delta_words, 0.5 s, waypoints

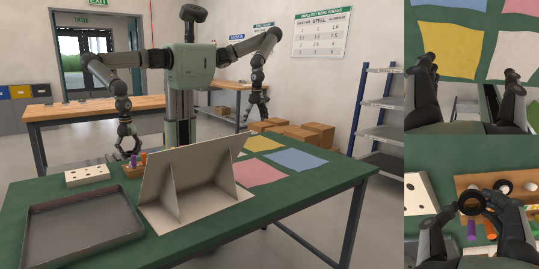R -358 446 1147, 3 100 1, 86 -3 51, 50, tips 0 -33 145, 23 26 147, 0 34 147, -23 26 147. L 311 342 1433, 0 100 0, -86 0 -51, 126, tips 0 76 145, 23 -74 147, 0 -74 147, -23 -74 147. Base. Camera 537, 0 30 95, 100 0 0

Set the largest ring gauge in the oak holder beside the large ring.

R right 2 down 12 away 1 tipaway 0 close 15t500511498i500494499m500494499r500494499 L right 0 tipaway 0 B500500500
